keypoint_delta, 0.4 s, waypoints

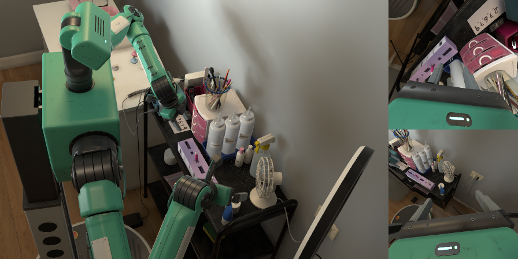R 167 1065 771, 49 67 55, 85 -25 -46, 110. L 54 1350 1303, 40 91 5, 46 -25 85, 50. Base. Camera 1527, 6 73 68, 100 -8 0

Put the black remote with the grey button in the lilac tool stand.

R500500500500500500500500500 L494494559512495493464512547 B500500500
